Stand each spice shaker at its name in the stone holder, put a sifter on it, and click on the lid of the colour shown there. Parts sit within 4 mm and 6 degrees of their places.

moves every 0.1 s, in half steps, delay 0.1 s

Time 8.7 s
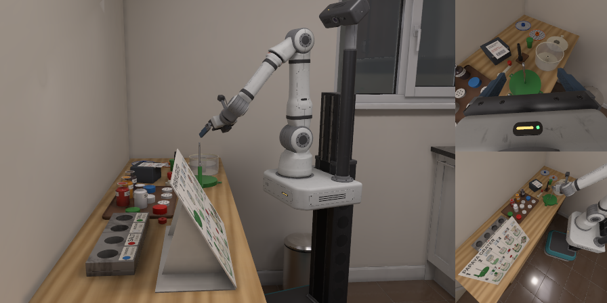C511 R485571699452556567577490563110e576474682

hold
R500494500
R500480500e500482500
R500464500e500464500
R500450500e502454502
R500448500e506456503
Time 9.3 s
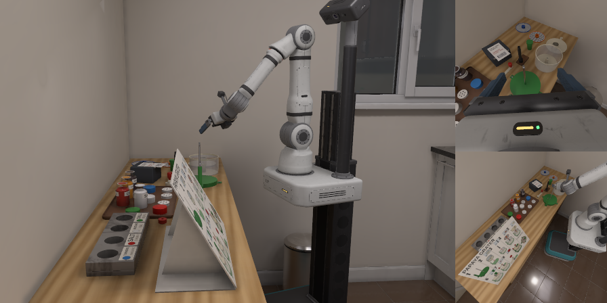C511 R485566699452556567577490563110e577470683

R500450500e504456502
R500454500e500456500
R500464500e492456497
R500480500e487466495
hold
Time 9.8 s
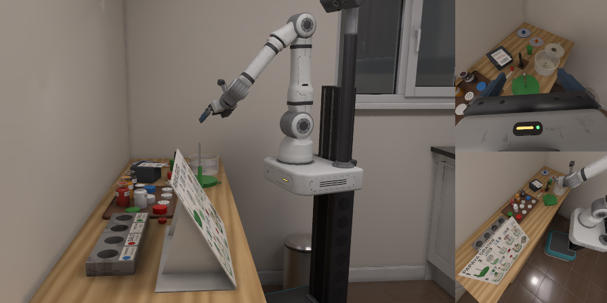C511 R485555699452556567577490563110e578459683

hold
R500498500
hold
hold
B500500503
B498500509
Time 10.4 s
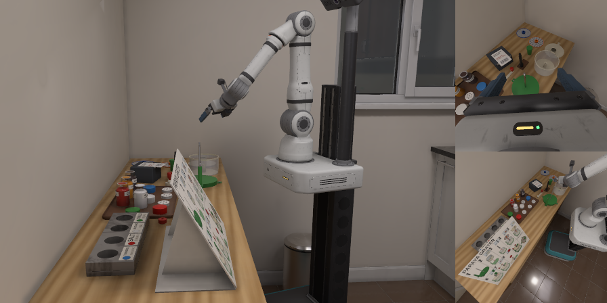C511 R485555699452556567577490563110e576457682

B497500520
B495500533
B494500545
R500500498 B492500556
B491500567
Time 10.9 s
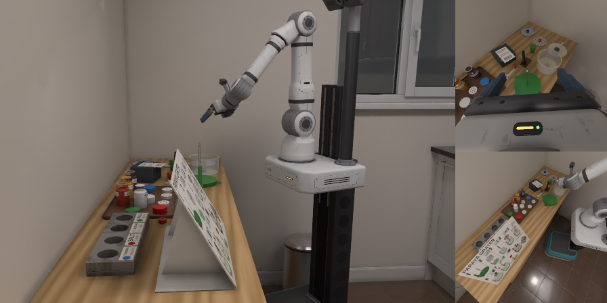C511 R487555694448556564573490568110e578457683

R500500498 B490500578
B488500589
B487499598
B487500606
R502500498 B487500612
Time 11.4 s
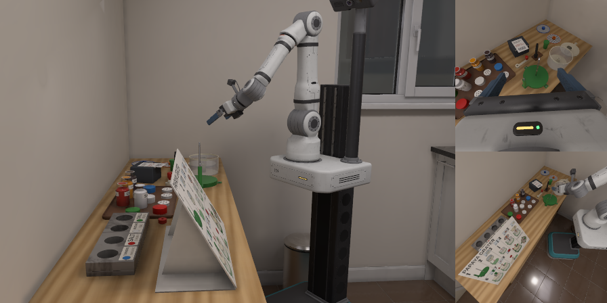C511 R493554676437557553558490581110e584457683

R500500496500498500500 B486498620
B485498624
B486500625
R501500494 B486500627
B482496624
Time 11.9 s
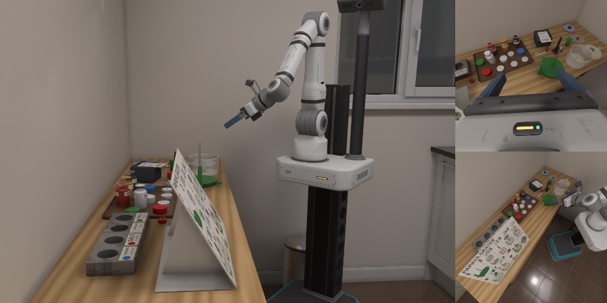C511 R508555649424556531531490595110e593457685

B483498620
B487503612
B486499608
B485495600
R489498515 B489500592
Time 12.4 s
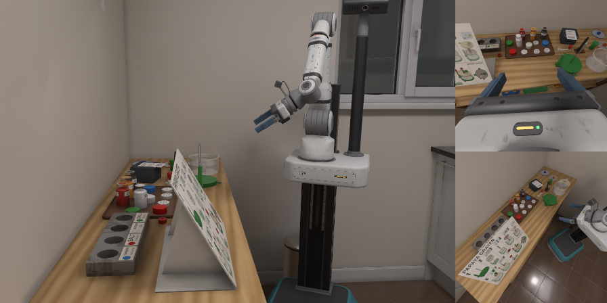C511 R530554630418556506500490599110e600457690

B490500586
B488495573
R486498516 B491497566
B493499558
B494497547
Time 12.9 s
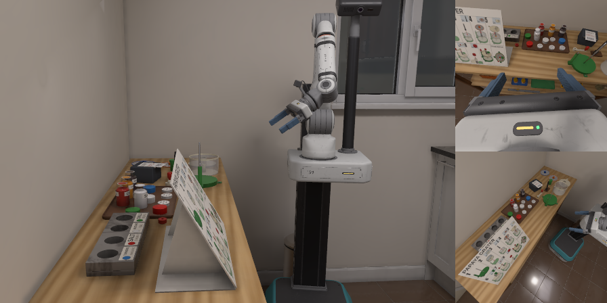C511 R549554621419557488478490597110e606457694

R494500505500502500500 B495496536
B497498525
B500497518
B506497516
R494500503 B516497522
